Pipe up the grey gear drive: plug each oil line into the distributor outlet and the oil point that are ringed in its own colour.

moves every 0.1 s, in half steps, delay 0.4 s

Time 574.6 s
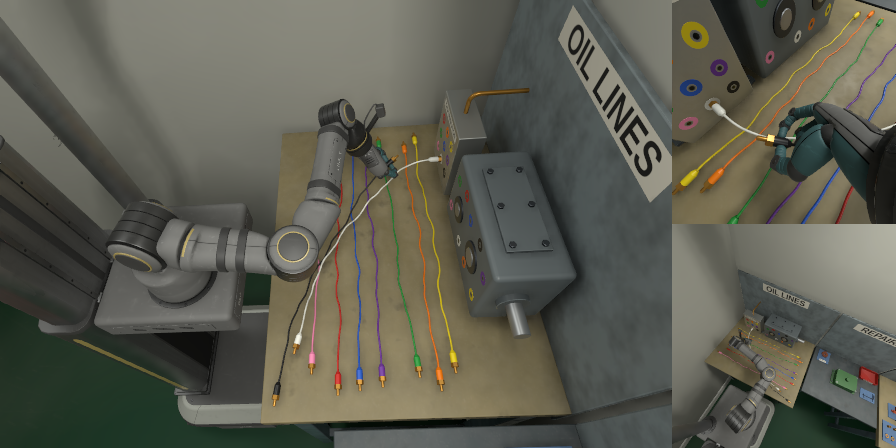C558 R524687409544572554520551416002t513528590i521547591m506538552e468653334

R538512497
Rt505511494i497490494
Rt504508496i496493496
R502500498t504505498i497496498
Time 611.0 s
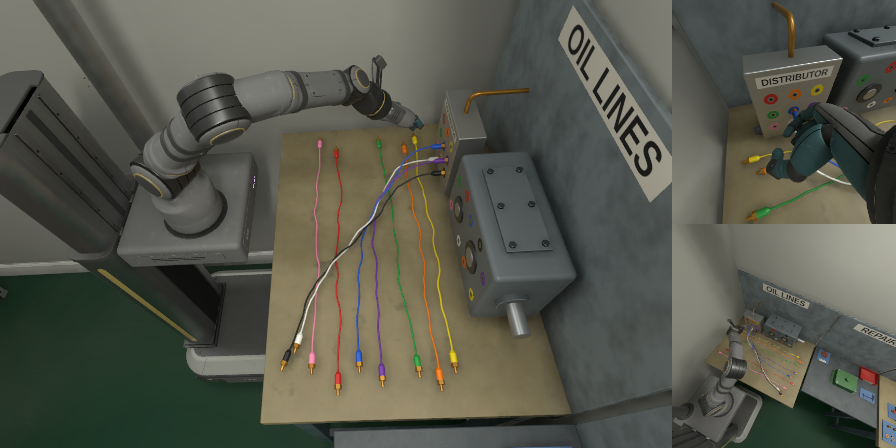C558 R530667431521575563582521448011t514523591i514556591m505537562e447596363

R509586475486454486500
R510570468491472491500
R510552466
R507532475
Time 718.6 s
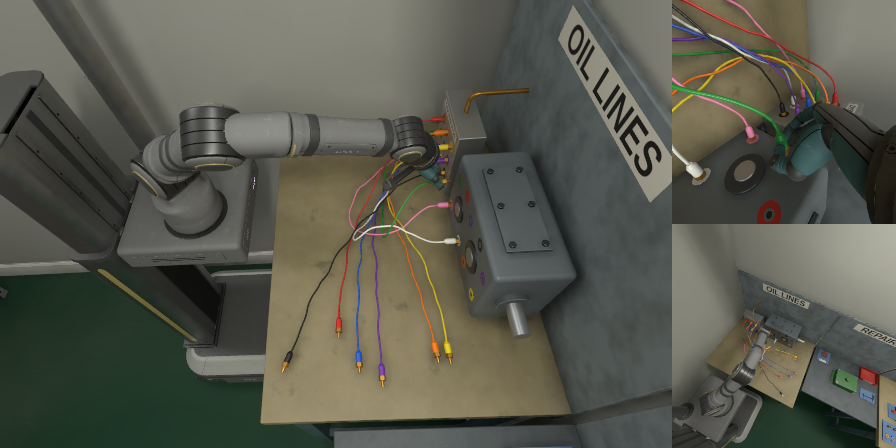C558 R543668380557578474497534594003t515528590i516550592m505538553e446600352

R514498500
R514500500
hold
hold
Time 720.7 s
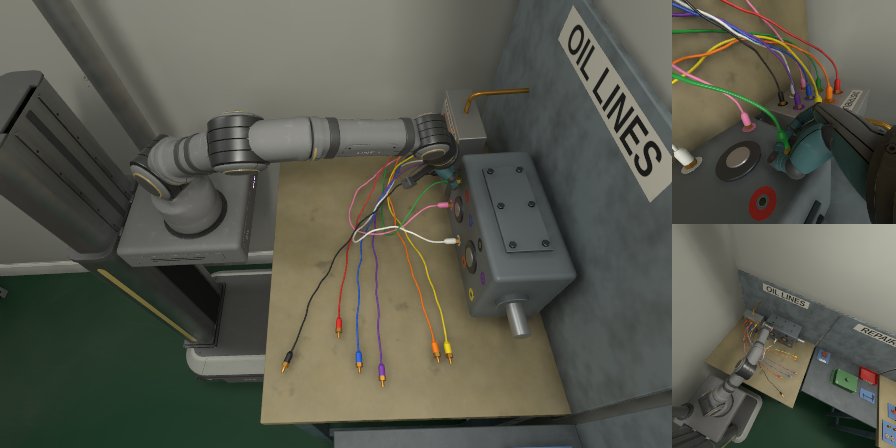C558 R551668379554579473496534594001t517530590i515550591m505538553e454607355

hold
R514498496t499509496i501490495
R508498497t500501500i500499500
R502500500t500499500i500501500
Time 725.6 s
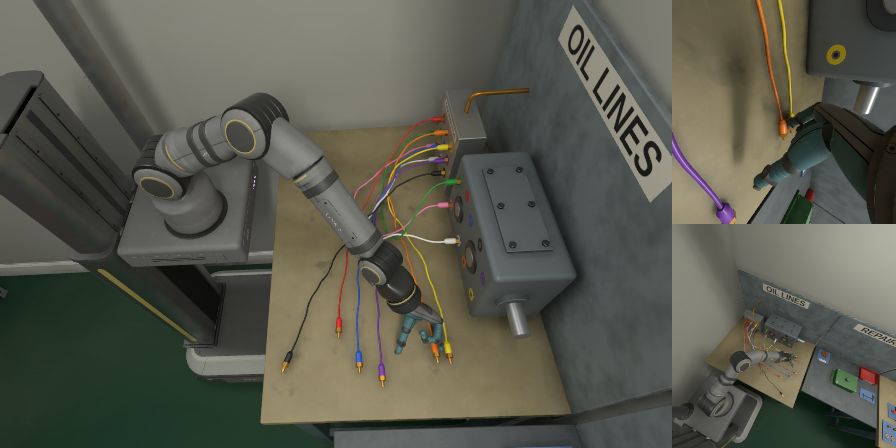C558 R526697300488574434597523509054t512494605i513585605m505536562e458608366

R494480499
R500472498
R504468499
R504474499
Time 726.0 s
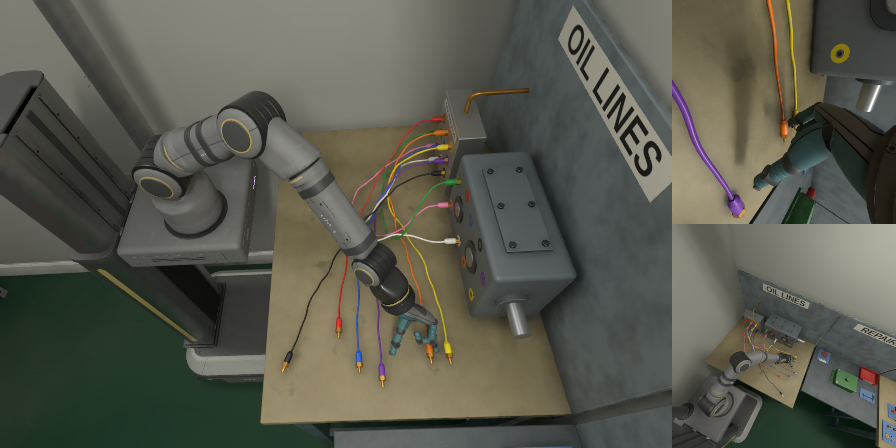C558 R523698300488574434597523509054t512494605i513585605m505536562e456606366

hold
hold
hold
hold
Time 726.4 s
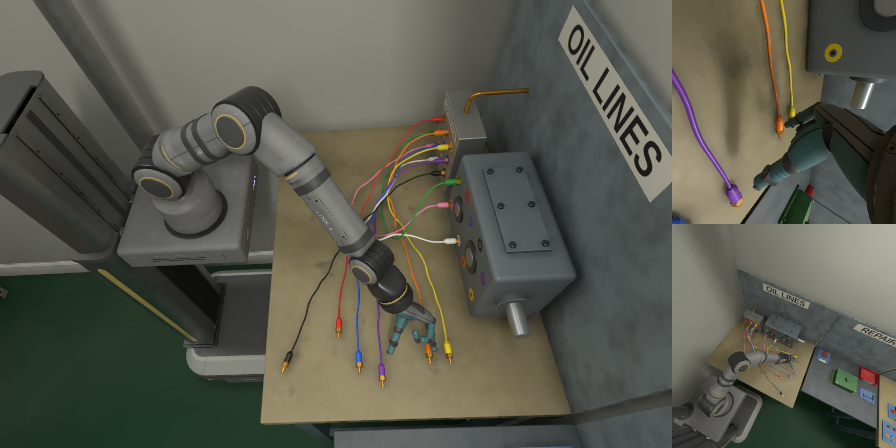C558 R522694300488574434597523509054t512494605i513585605m505536562e455604366

R504492499501500494500t500502500i500498500
R510486499502500488500t500506498i500493496
R516484498502500482500t500510493i500489490
R522486495501500480500t500511488i500489486
R524494497501500480500t500510487i500491489
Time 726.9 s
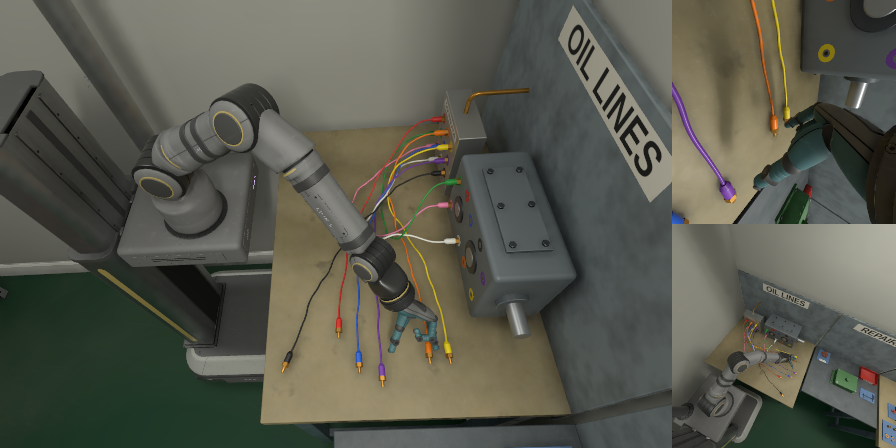C558 R523693300488574434597523509054t512494605i513585605m505536562e455604367

R524502495503500479500t501510492i501490495
R524508497503500477500t501510496i501490499
R522512495501500480500t501510499i501490500
R516510498500500484500t501509499i501495500e494506467
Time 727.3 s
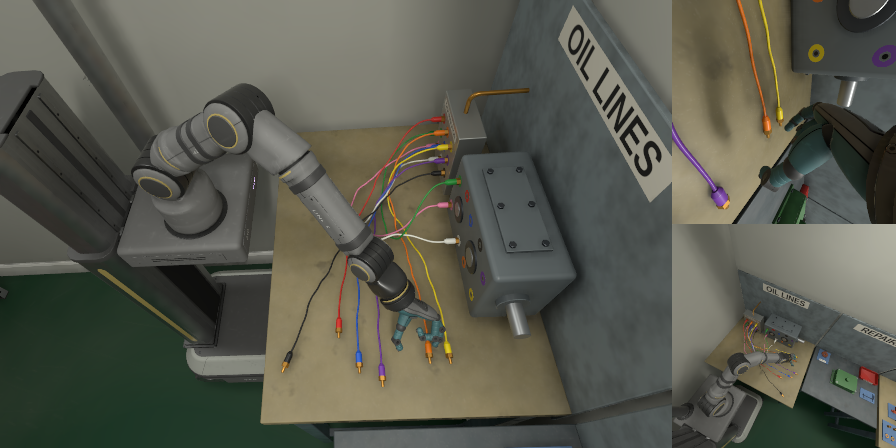C558 R525691300495575435599515509035t513506597i513570594m505536562e453602363

Rt500502499i500498499e495504476
Rt500503498i501494497m500500499
Rt500497500i500498500m500500501
Rt500502501
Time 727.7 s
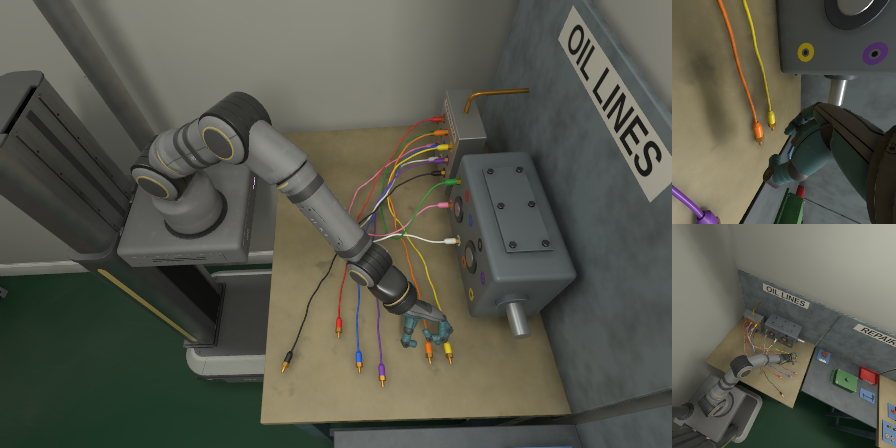C558 R529692299503576435600504509017t514518591i514559592m505536562e452603358

Rt500505499i500496499m500500499
Rt500501500i500501500m500501500
Rt500503499i500498499
Rt500499501i499503501m500500501
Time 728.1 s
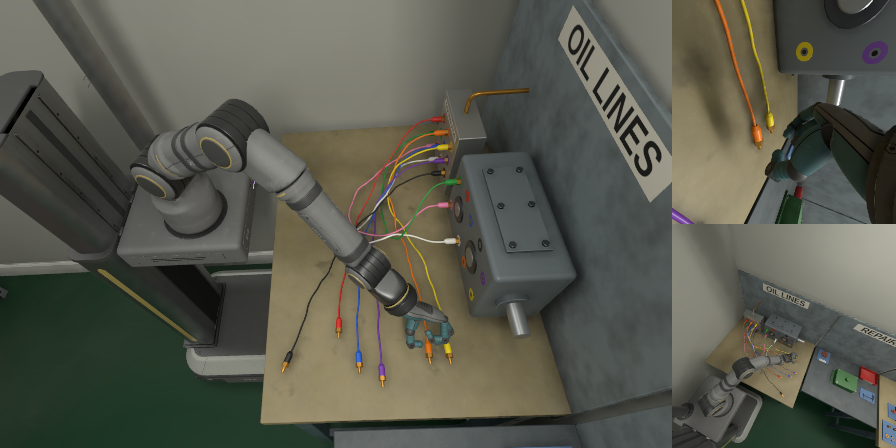C558 R530692299505576435600501509013t514520590i515555591m505536562e452603357

hold
hold
R502516500502508500500t500501500i500500501
R502532500502514500500t501505498i501495498m500500499
R504544501502518500500t500502500i500498500m499500500
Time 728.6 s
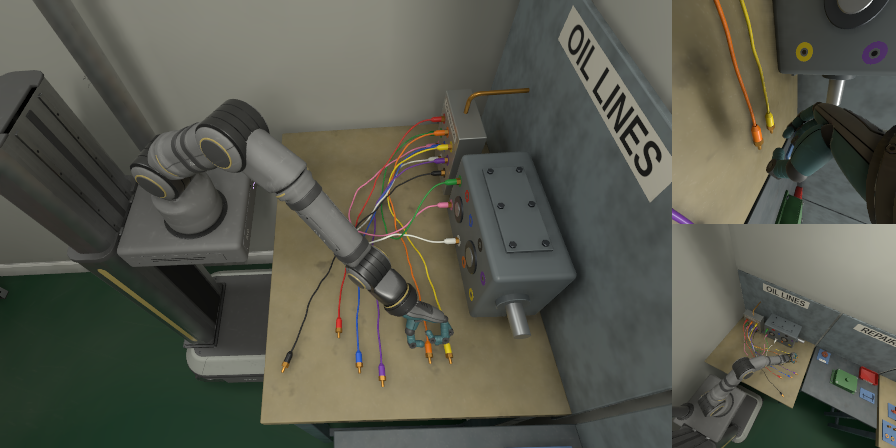C558 R530692299505576435600501509011t514523590i514556591m505537562e451603357

R504544501500516500500t501504499i501496499
R502538502500512500500t501509496i501491496m500500498
R500530500t500499500i500499500m501500500
R500524500t500504498i501495498m500500499
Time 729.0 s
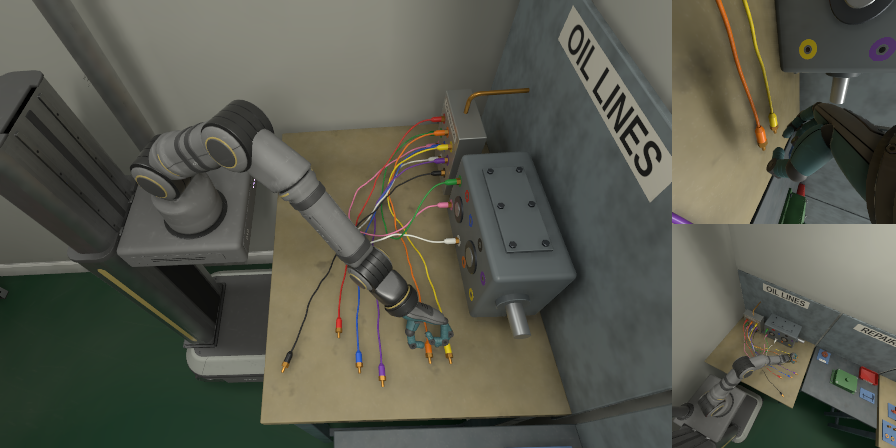C558 R530696299502577436600501503007t514525590i515553590m505537562e455606359

R498522500t500496503i499505504m500500502
R500514500m500500501
R500510500t500497502i499504502
Ri499503501
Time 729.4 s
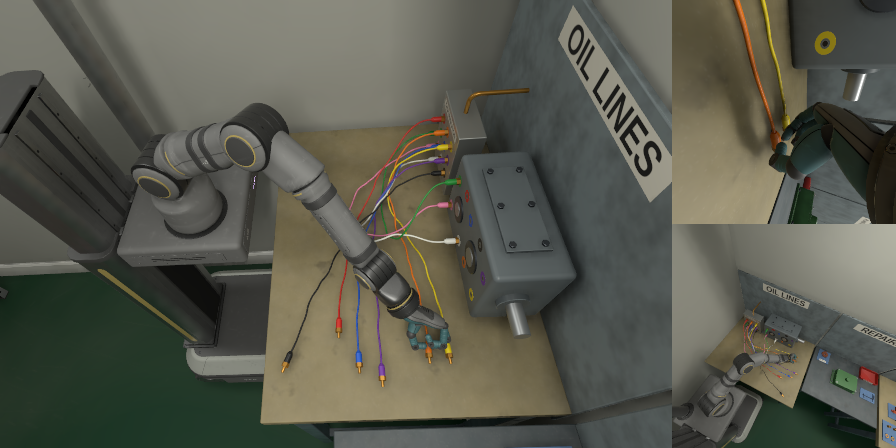C558 R530701299499577436600500498001t515529588i516549589m505536561e458610362

Rt500498501
hold
Ri499503501
hold
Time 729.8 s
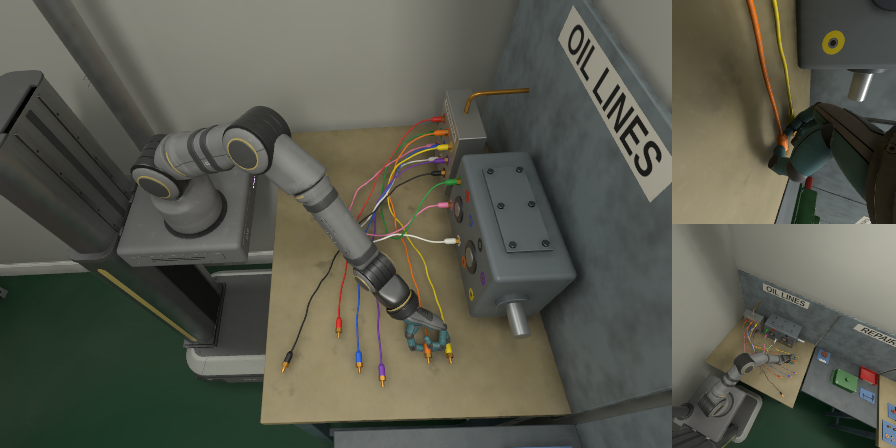C558 R530703299499577436600500498005t514527590i515552591m505536562e459611362

hold
hold
Rt501498502i500502502
Rt501501501i500499501
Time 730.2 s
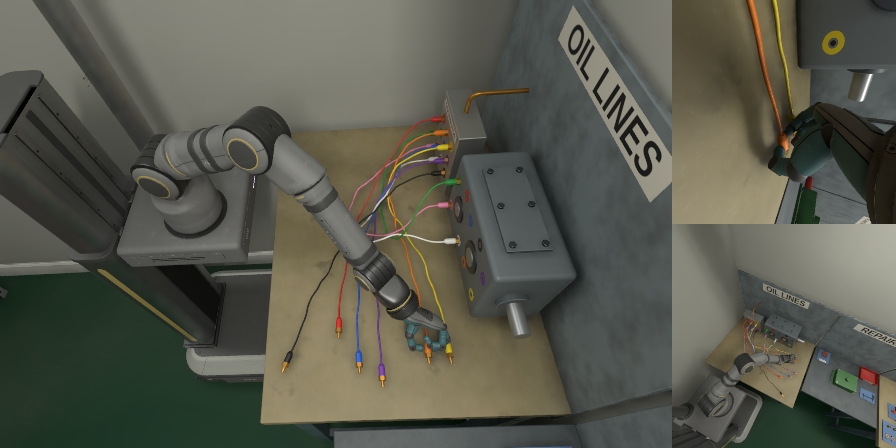C558 R530703299499577436600500498006t514526590i515553591m505536562e459611361

Rt500504501i500496501
Rt500504500i500495500
Ri501495500
Rt501500499i501498499
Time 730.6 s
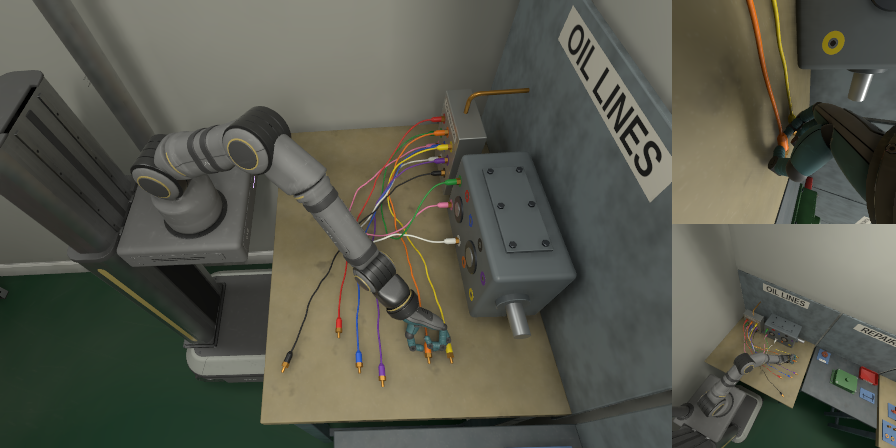C558 R530703299499577436600500498006t514526590i515553592m505536562e459611361

Rt501504497i501494497m500500498
Rt502508495i502491495m500500497
Rt502509495i502490495
R498502500t501509495i502490495m500500497
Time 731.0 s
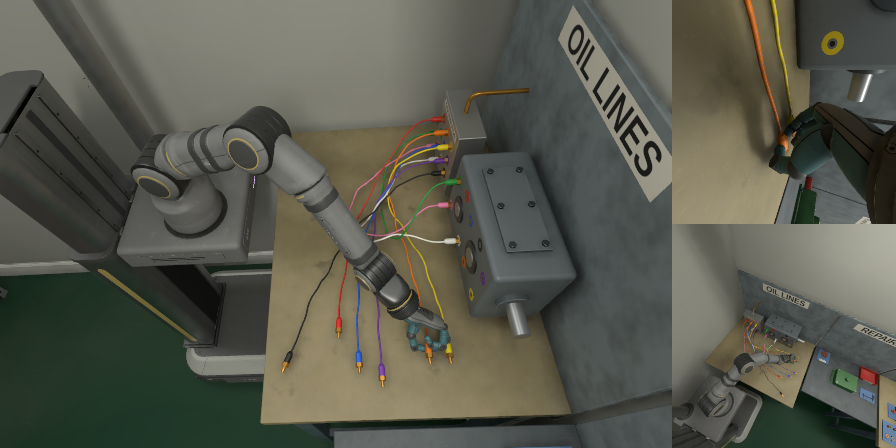C558 R530702299499577436600500498003t514528591i515551592m505536562e459611362

R498486502500496502500m500500497
R499468504500490502500
R497446510497472506500m500500497
R497432521495454509500t501506497i501493497
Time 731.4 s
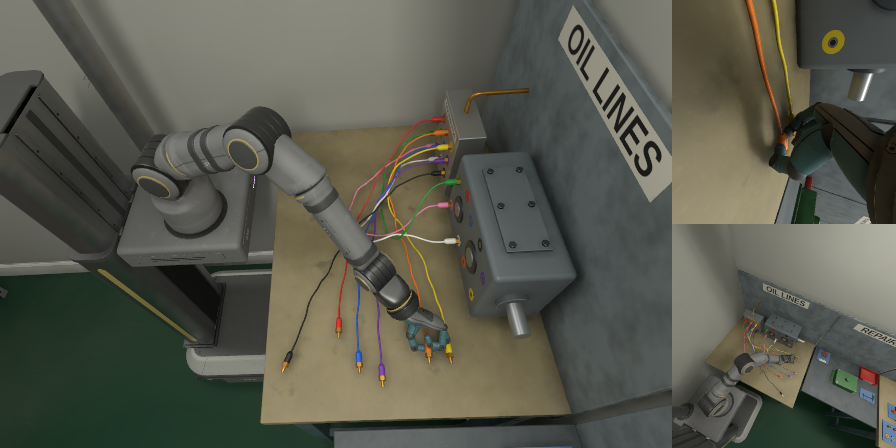C558 R530703299499577436600500498002t515529590i516550591m505536559e459611361

R494430535492438513500t500504499i500496499m500500498
R494434549490430513500i500495498m500500498
R494444563490426515500t501506498
R493456573490426513500t501507497i501493497m500501498
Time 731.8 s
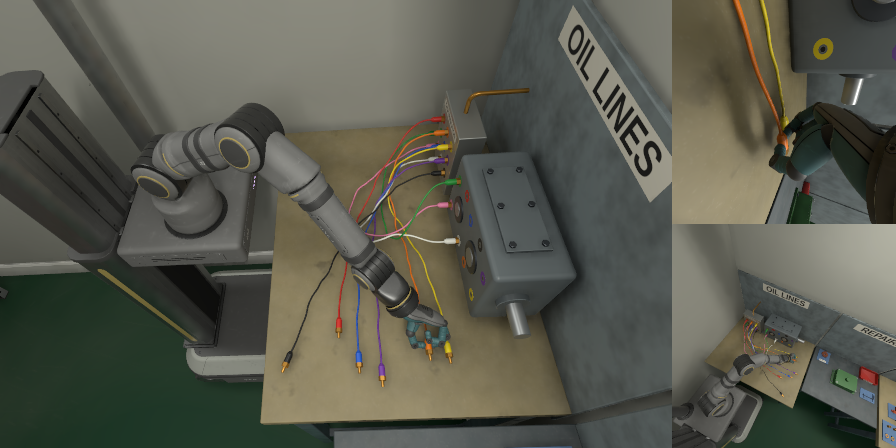C558 R530697301504576435600503509002t515529590i516550591m506537556e454606358

R494468579490426515500t501508496i501492496
R497478583490426513500t501509495i502491495
R499484585490426513500t501510495
R503490584492426513500
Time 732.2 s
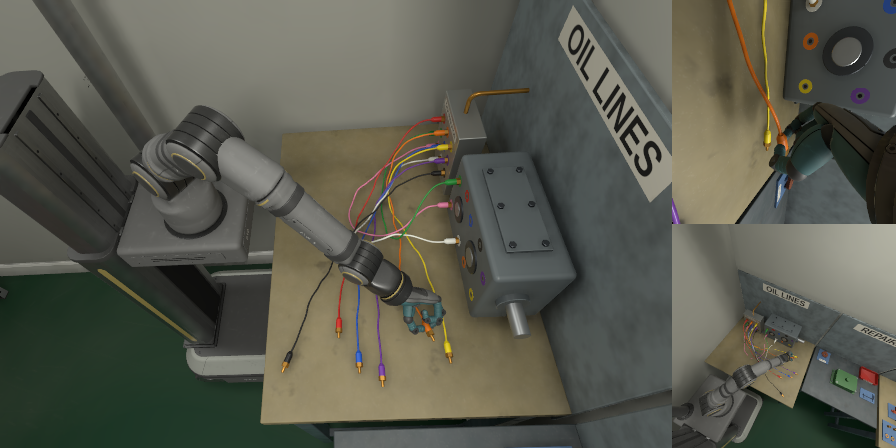C558 R530689308519574436591510539002t515529590i515550592m506537554e444600349

R507494584492426515500t502511495i502489494
R513500583492428515500
R521506580492428515500
R530514575492428513500
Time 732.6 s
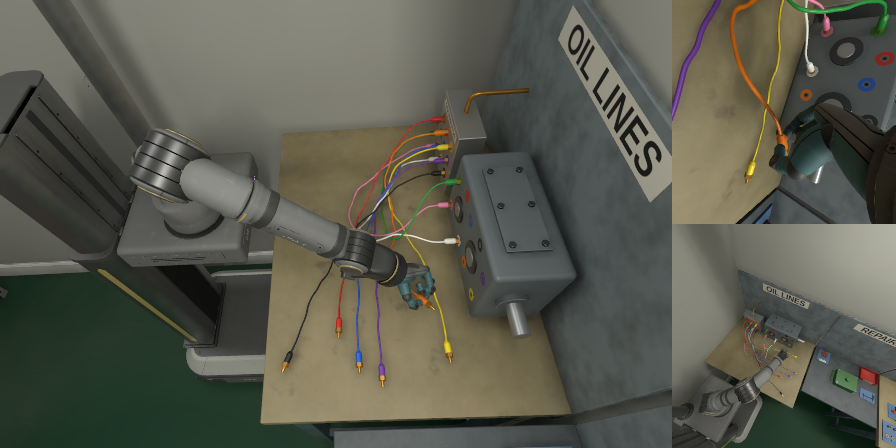C558 R529686321537573443568520570002t514529590i516550592m506538553e433599339

R543522563492428513500
R553528550492430513500
R553530533493446511500
R547528520497466506500
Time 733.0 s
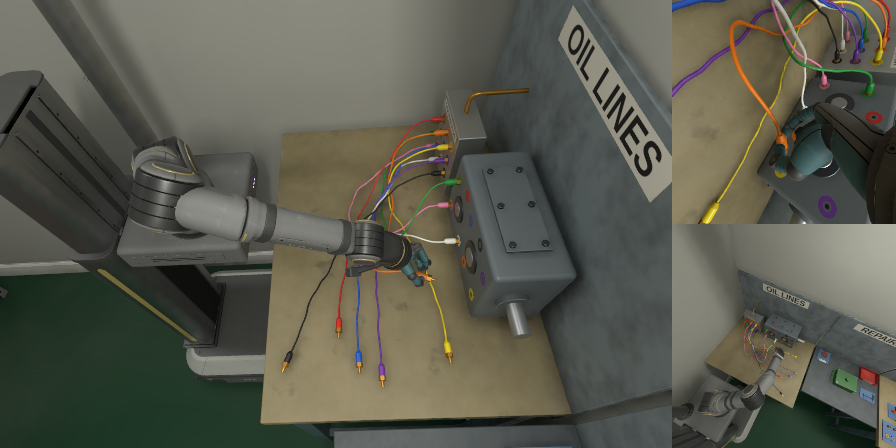C558 R532686334551574456535528589002t515529590i517550592m506538553e431606331

R532520510499484504500
Rt502509496i500491495
Rt501506498i499494497
Rt501504498i499495497
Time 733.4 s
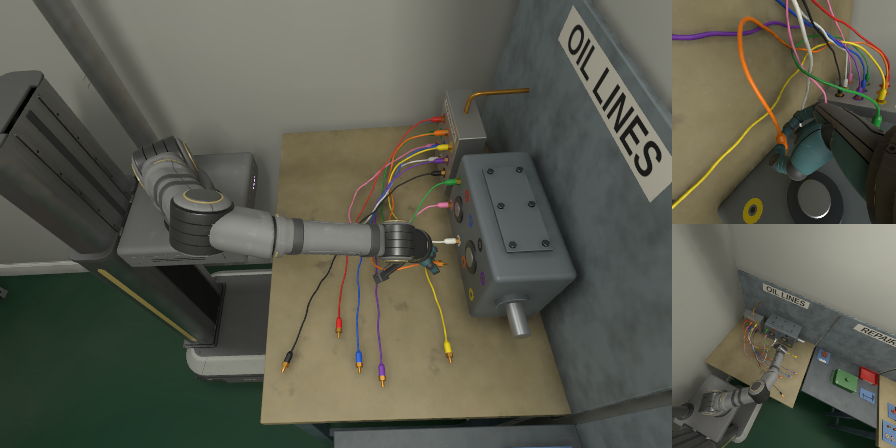C558 R540690342558576472501533594002t515529590i517549592m506538553e439619328

Rt501505498
hold
R500500500i501495498
R508500499500500498500
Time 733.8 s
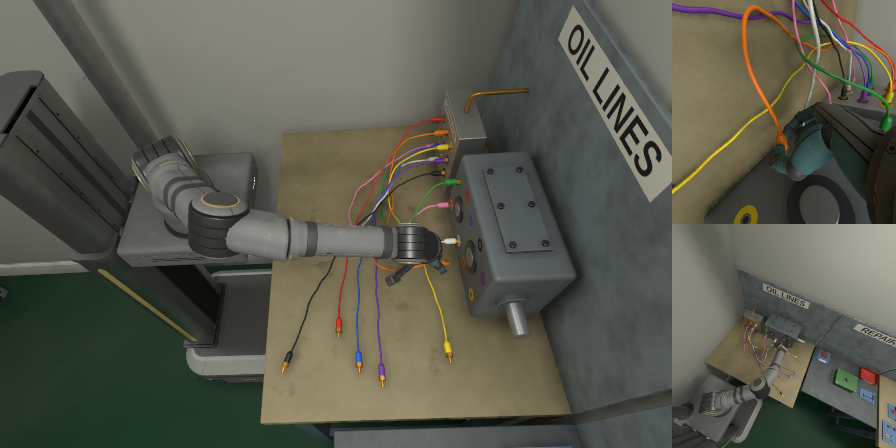C558 R543692343559577475496534594002t515529591i516550592m506538553e444623330

R518500500499500496500
R526500501499498494500
R527500503
R522498501
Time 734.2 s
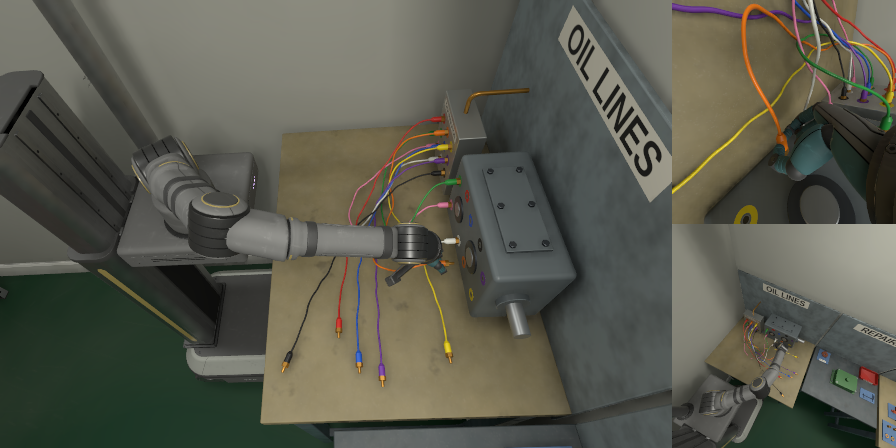C558 R543692343559577475496534594003t515528591i515550592m506538553e444623330

R516498500
R514498500
R512498500
R510500501
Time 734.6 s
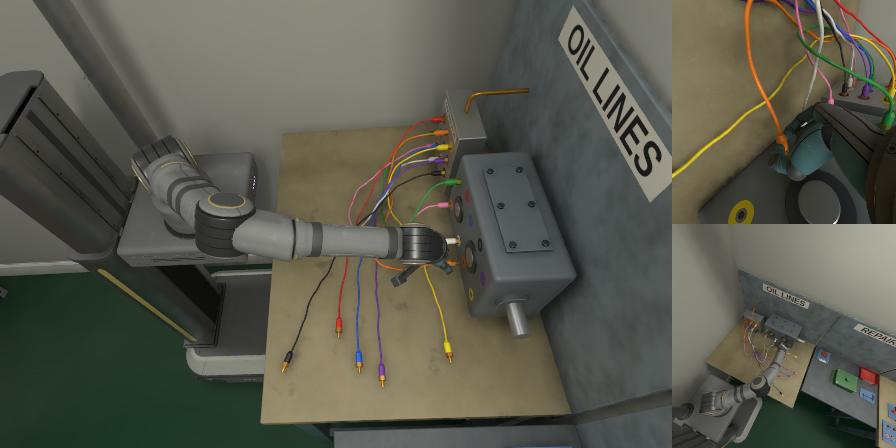C558 R546692343561576475496534594002t515528591i515550592m506538553e446625331

hold
Ri501494497
Rt500507497
Rt500508496i501492496
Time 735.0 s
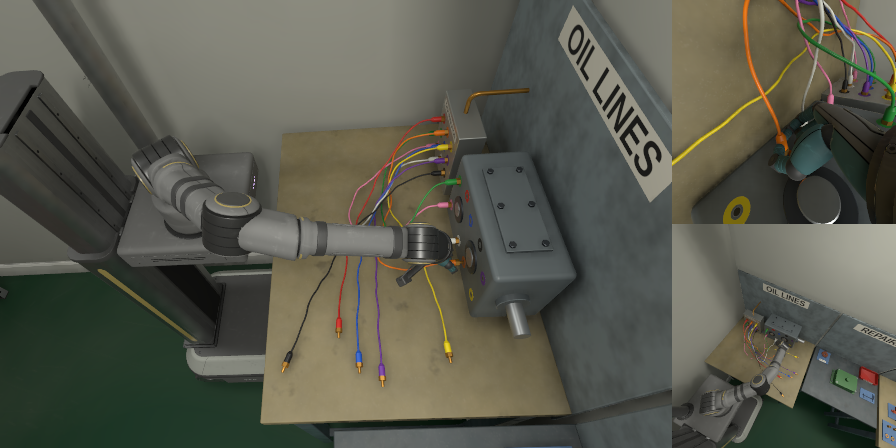C558 R549692343561575475496534594002t515529591i515550592m506538553e447627332

Rt500509496i501491495
Rt500510495i502490494
R506500499t500511495i502489494
R508500499
R510500501
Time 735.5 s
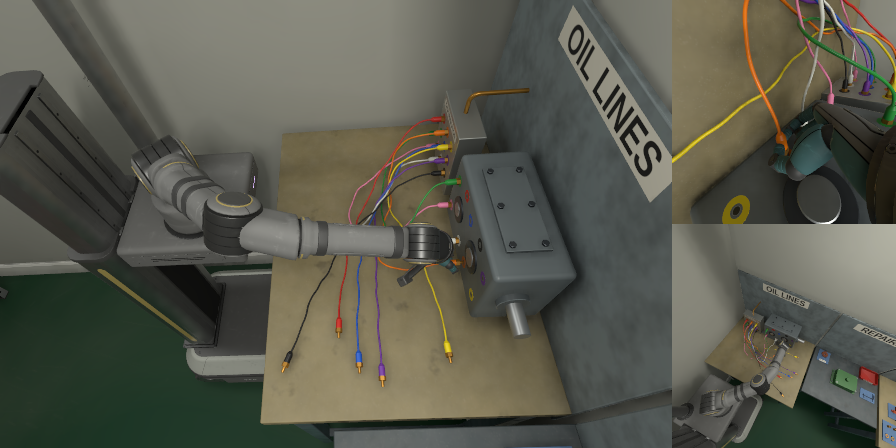C558 R549692343561575475496534594002t515529590i515550592m506538553e448627332

hold
hold
hold
hold
R508498499t501516491i503485491
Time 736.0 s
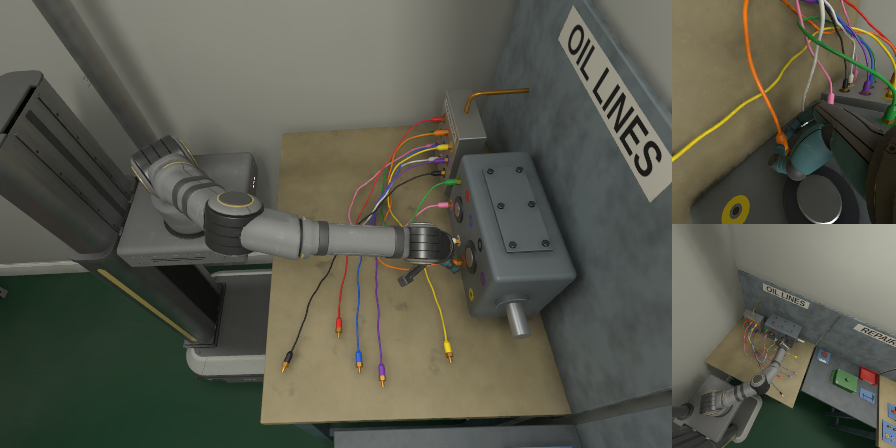C558 R549692343561575475496534594002t515529591i515550592m506538553e449627333

R512498498t502518489i504483488
R516498498t502519489
R518498496
R522498495
R522498495
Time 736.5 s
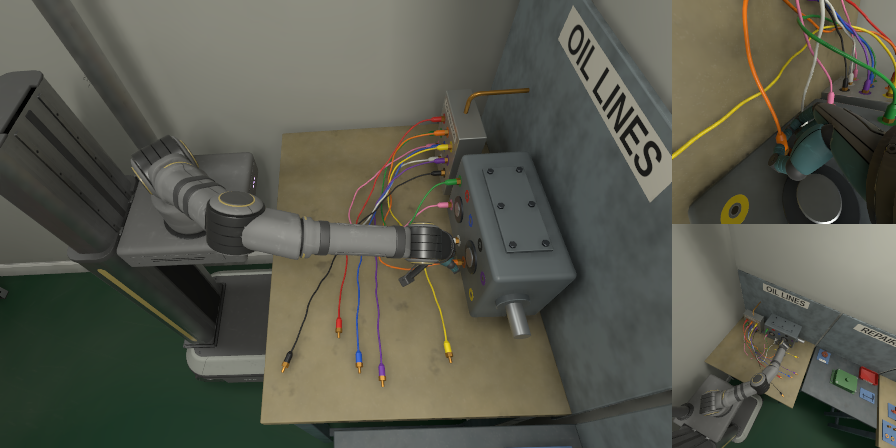C558 R550692343561575475496534594002t516529590i515550592m506538553e449628333

R524498495
R523498493
R523498493
hold
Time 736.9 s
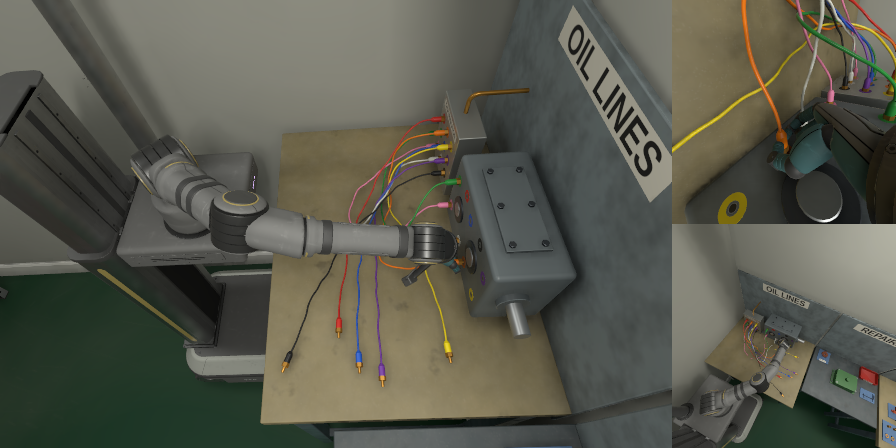C558 R551692343561576475496534594001t518530590i515550591m506538553e450629334

hold
hold
hold
R512498496t499509495i502490495
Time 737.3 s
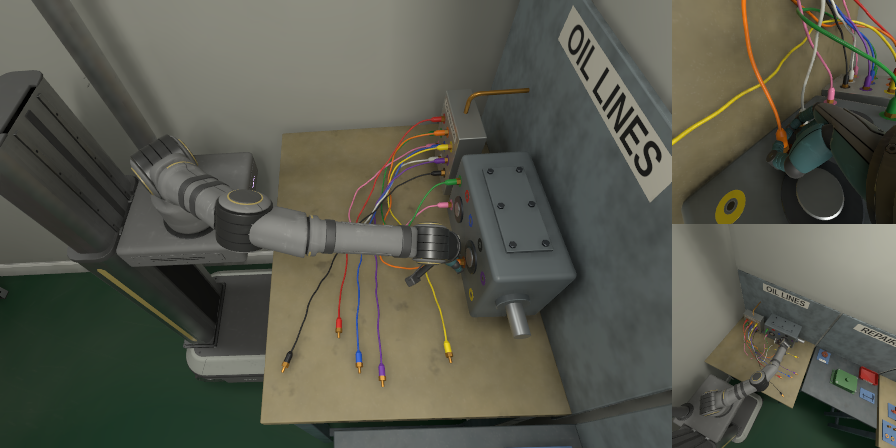C558 R552692343561576476495534594001t519530590i515550591m506538553e452630335

R506498497t500500501i500499500
R502500498t500499500i500501500
R494498501t500498500i499501500
R486488504t500497500i499502501
R473476508502504500500t499497500i499502500
R457464508504516497500t499496500i499504500
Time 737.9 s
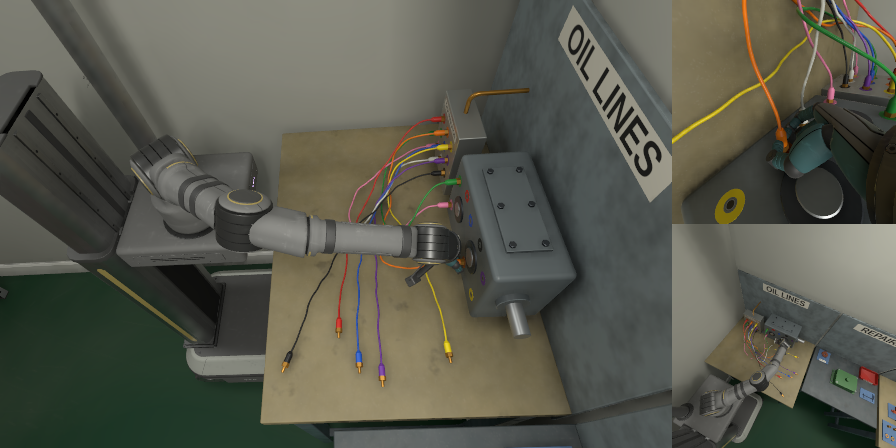C558 R552692343561575475496534594001t519530590i516551591m506538553e452630335

R442462506505530493500t498497500m500499503
R434466490507546491500t497497500m500499506
R434472474509558489500m500499507
R443480453511564489500t498498500m500500505
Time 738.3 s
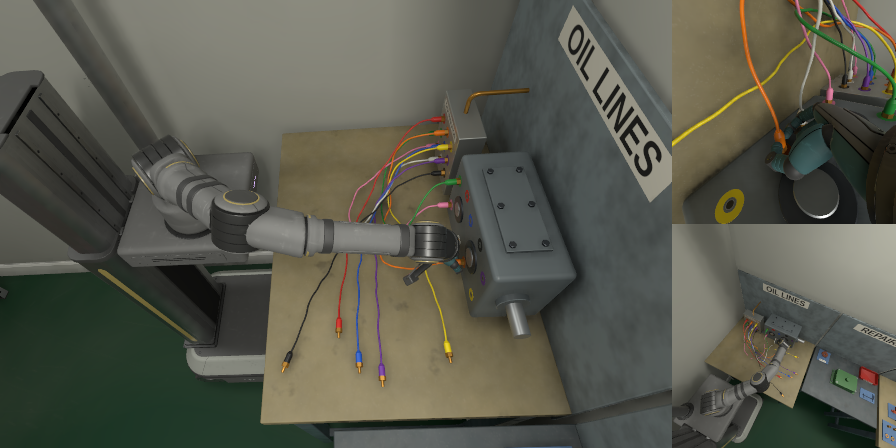C558 R550690344561575475497534594006t519527590i515553591m506538553e448625333

R455484437511566489500t498499500m500500504
R470490425511566489500
R479490420510568487500
R485492419510568487500
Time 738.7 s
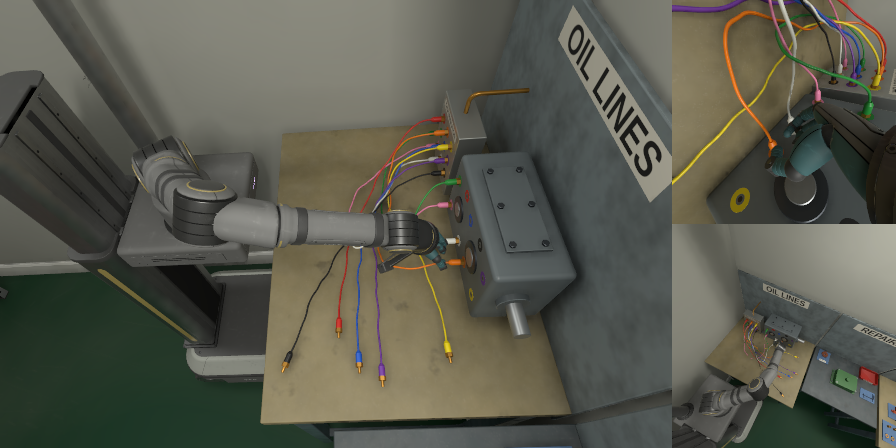C558 R542685343558573465517531594010t516524590i515556591m506536558e439614331

R489492417508568487500m500500501
R491494416508568487500
R497494414508568487500
R501498415508568485500
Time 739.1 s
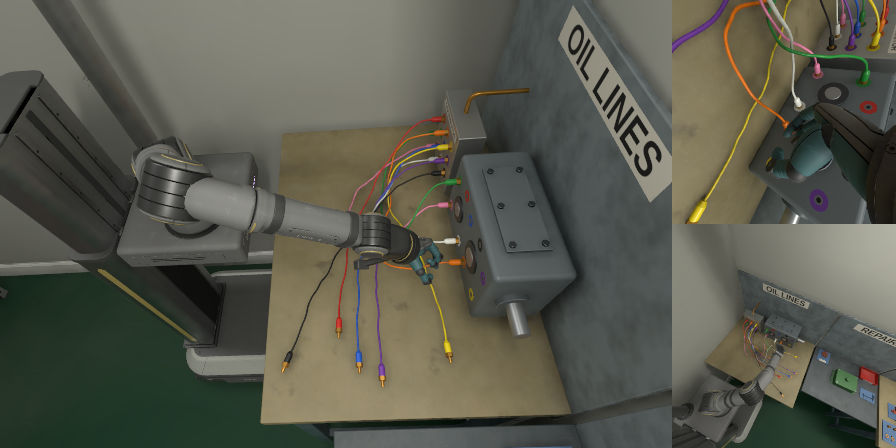C558 R536683332548573450550524583011t515523590i515556591m506536562e434604334

R505502415508568485500
R511510418508568485500
R518518423508568487500
R528532436508568487500
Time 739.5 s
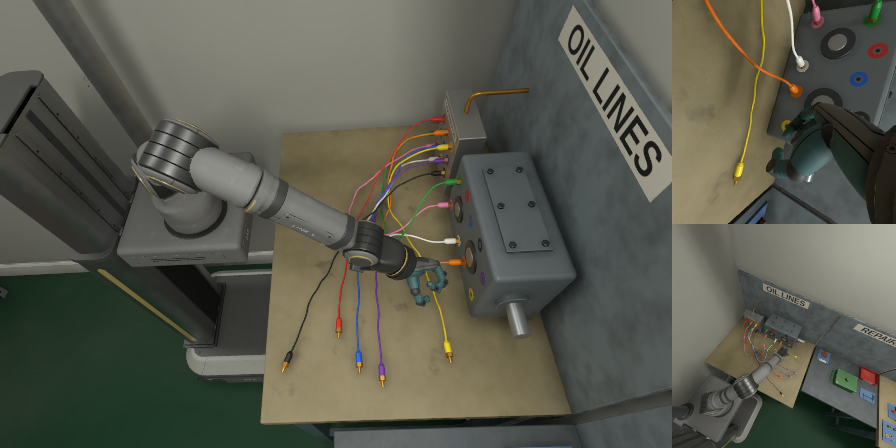C558 R534683319532573439578516561011t515523590i515556591m506536562e437598344

R538540451506564487500
R542538470503550490500
R541532487501532494500
R528522496
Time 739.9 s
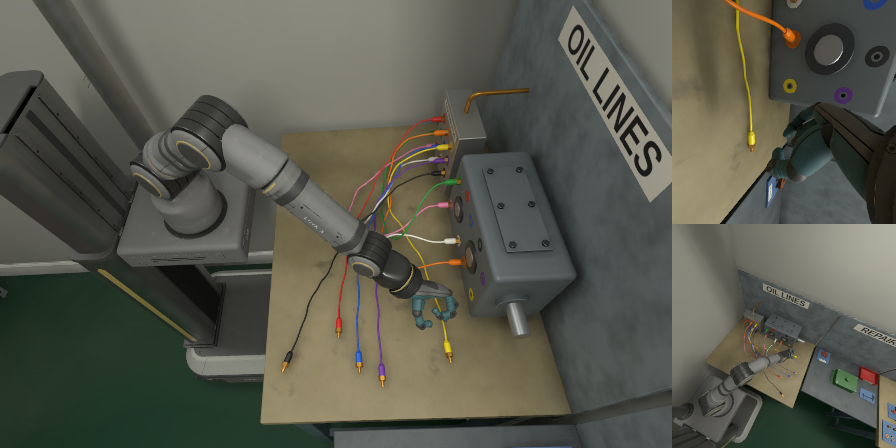C558 R534685304512575435597506525011t515523590i515556591m506536562e450601358

R514516500
hold
hold
hold
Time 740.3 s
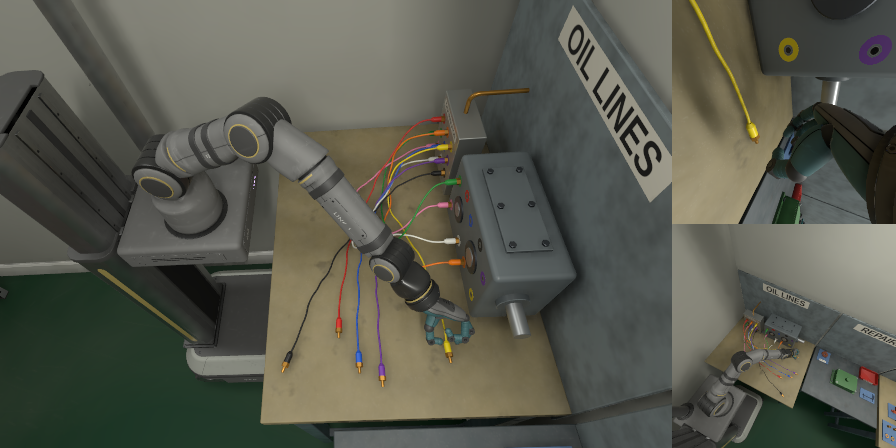C558 R539690299500576436600500500011t515523590i515556591m506536563e460611367

hold
hold
hold
hold
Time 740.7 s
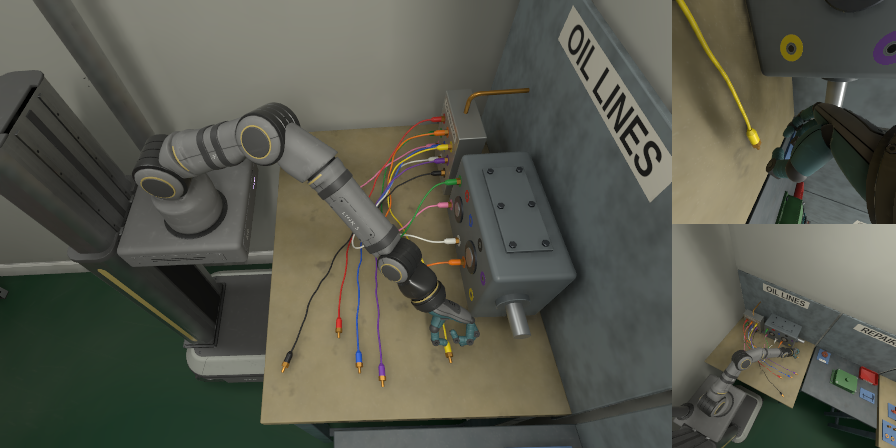C558 R541692299498576436600500497011t515523590i515556591m506536563e462615368

R498500498
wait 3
R498516498500494500500t500501501i500499501
R494532499500488500500t500503499i500497499m500500499
R494544499500484500500t500501500i500499500m500501500
R496544501500484498500t500504499i500496499m500500499
R502538502t500499501i500500501m500500501
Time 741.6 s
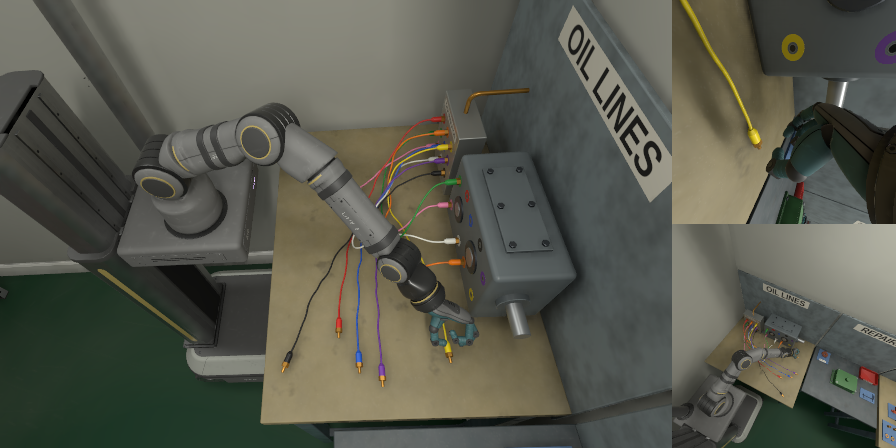C558 R541692299498576436600500497011t515523590i515556591m506536563e462614368

R504532501
R504526499
R502518500t500499500
R500512500
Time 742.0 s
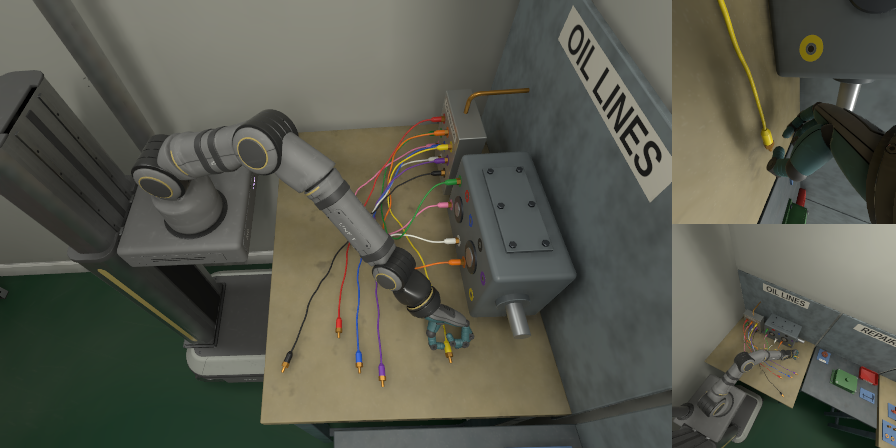C558 R540698299502576435600500504008t515525590i515554591m506537562e461615363

hold
hold
hold
Rt501505500i501495500
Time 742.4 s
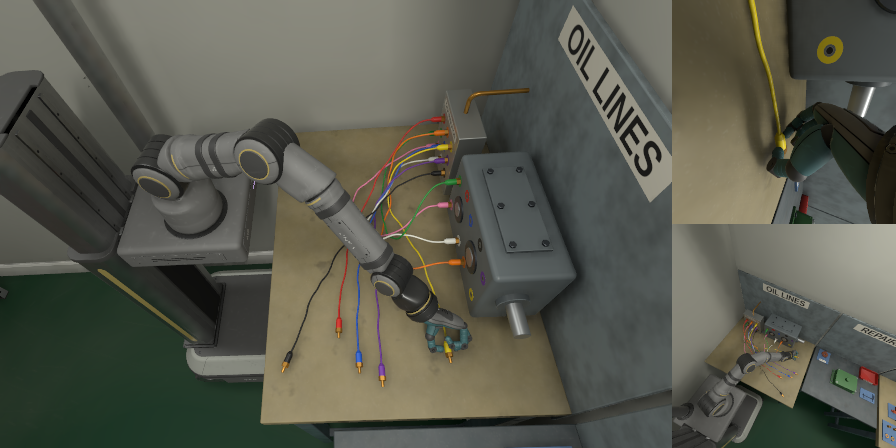C558 R541702299505576436600500507009t515524591i515554592m506536563e461617361

hold
hold
Rt500502500i500495500
Rt500497500i500499500
Rt500499499i500497498m500500499
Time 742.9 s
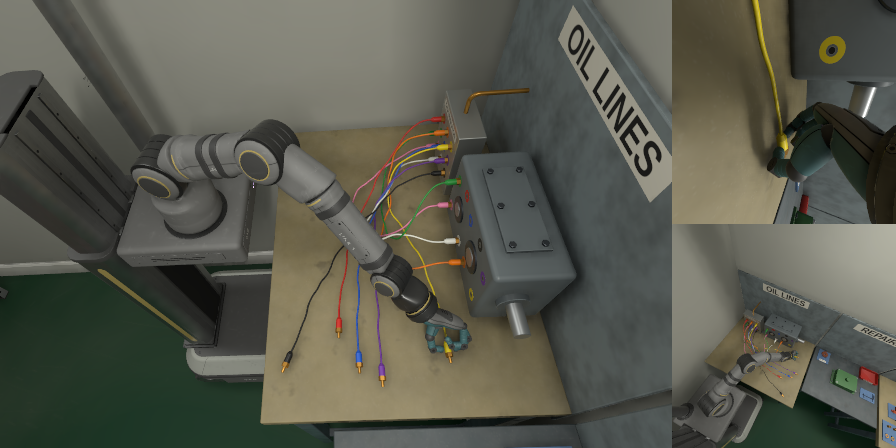C558 R541703299505576435600499507006t514526590i515553592m506536563e461618361

Rt501502498i501496497m500500497
Rt501505498i501494497
Ri501495499m500500497
Rm500500497
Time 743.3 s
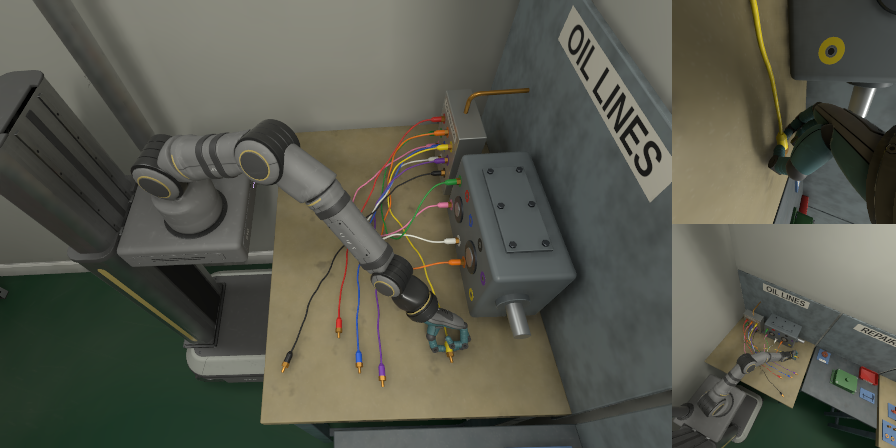C558 R541703299505576436600499507005t514526590i515551592m506536563e461618361

hold
R498504498m500500497
Ri501495498
hold
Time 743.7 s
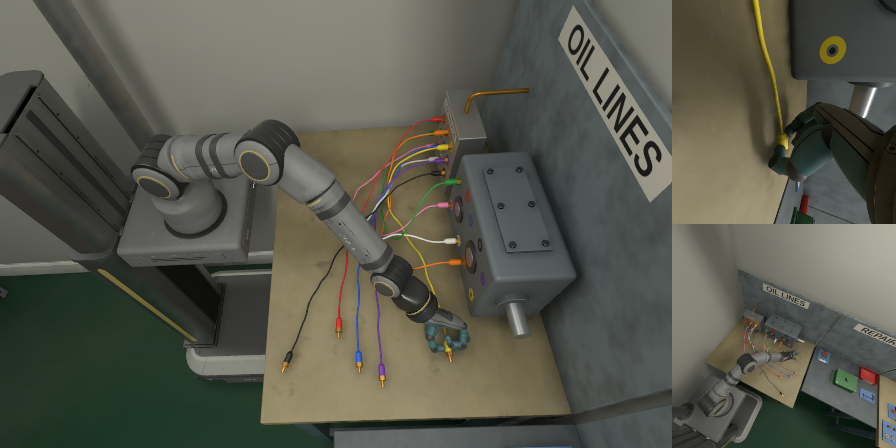C558 R541703299505576436600499507003t515527590i515549591m506536558e461618361

Rt501505498m500500497
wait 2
Rt501508497i501492496m500501499
R496502499t501510496i502490495
R490488499500498502500
R484474500499492504500
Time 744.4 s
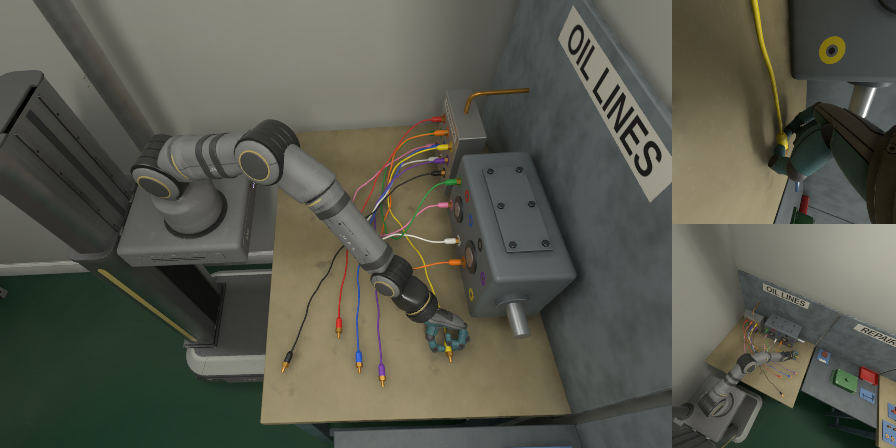C558 R541703299505576436600499507003t515528590i516549591m506537554e461618361

R476462503495476509500i499490495
R472448506492458513500t501506498i498493497
R469444510488442518500t501503499i498495498m500501499
R470440516486434518500t502505498i501494497
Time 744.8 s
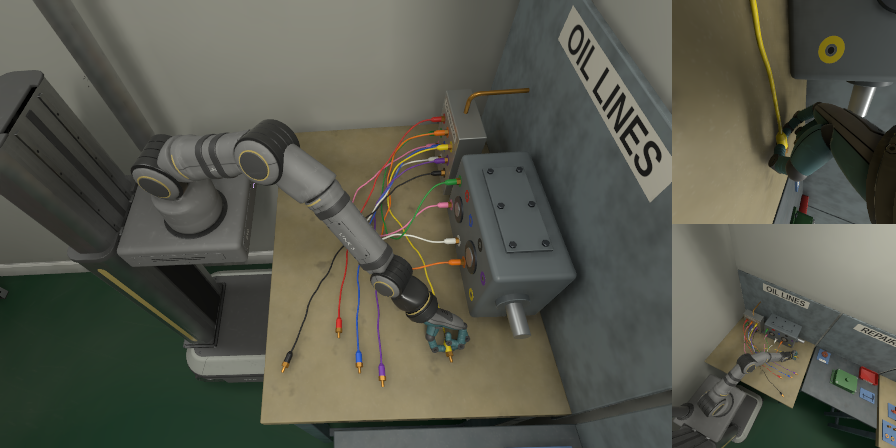C558 R540702299505576436600499507002t515528590i518549591m506537553e461617361

R471442524484432518500t501506497i501493496
R472444532484432518500t501508496i501492495
R473452540484432518500t501509496i502491495
R476462548484430518500t501510495
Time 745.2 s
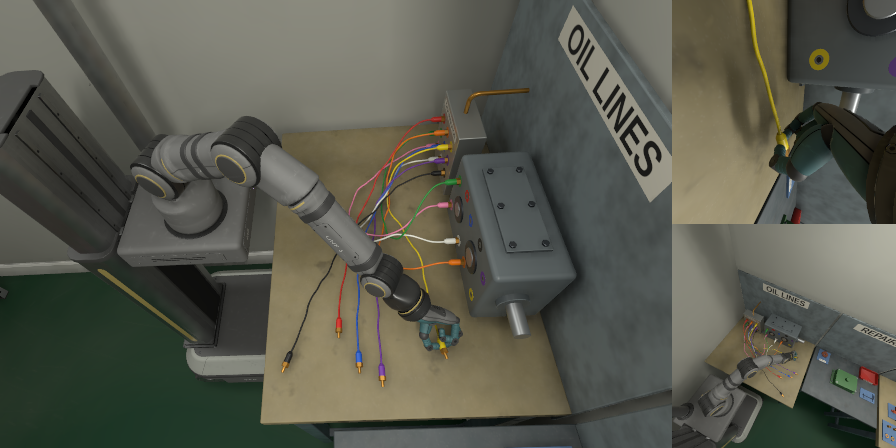C558 R536696300511575435597506523003t514528590i515549592m506538553e454609353

R481472555484430518500i502490494
R488480560484430518500e451524450
R498488563484432518500e473532461
R510498563486432518500e494540469
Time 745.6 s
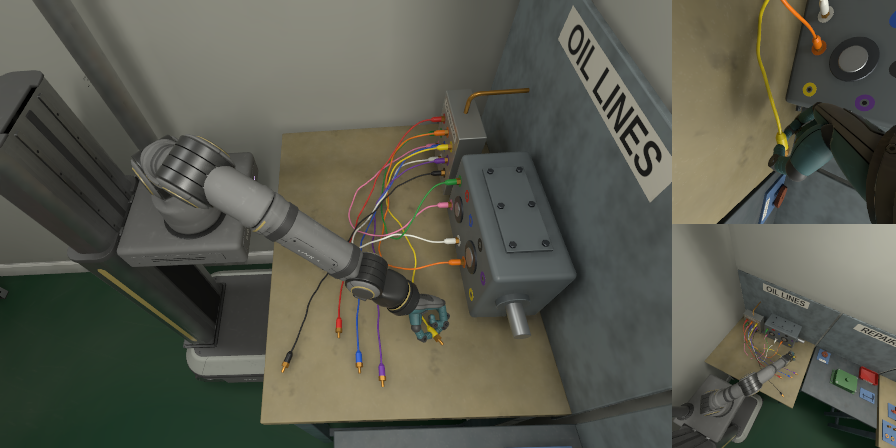C558 R532689304527572435582518554003t515528590i515549592m506538552e439604338

R524510557486432520500
R535518548486432520500
R545524536484432520500
R550528526486436518500
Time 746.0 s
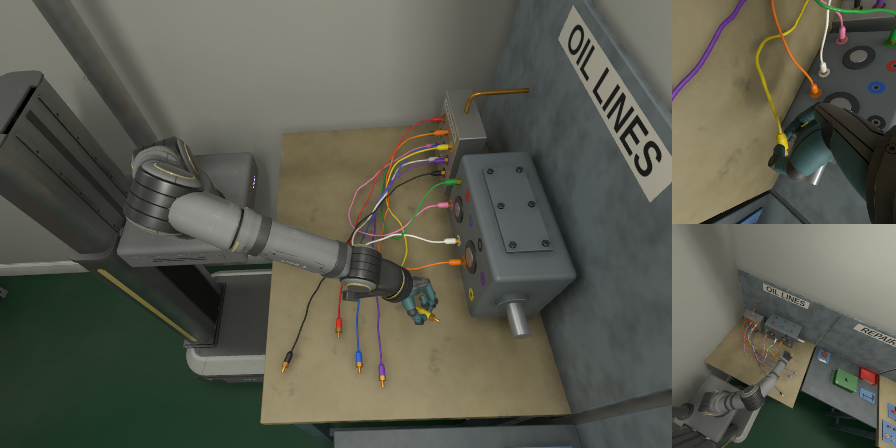C558 R531685313543569442555531578003t515528590i515549592m506538552e430607330

R548528516490450513500
R544526510493468509500
R529518506
Rt500507497i501493496
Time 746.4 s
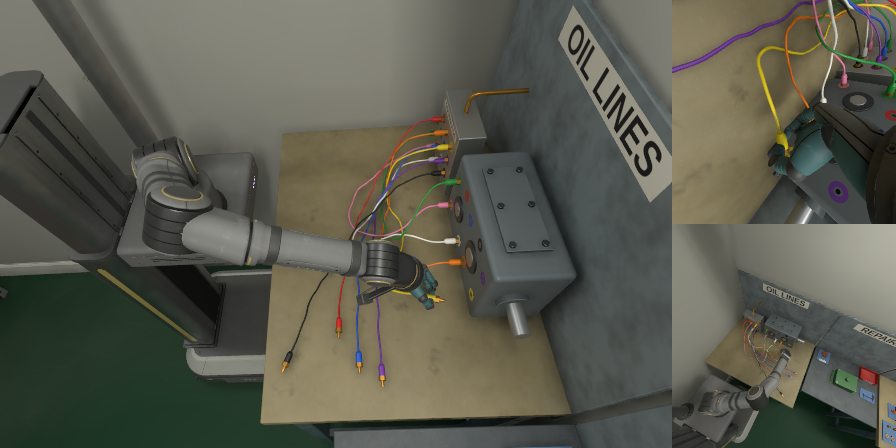C558 R535687322554571454520542589003t515528590i515549592m506538552e433615326

R506504501t500504499i501495498
Rt500504498
hold
hold
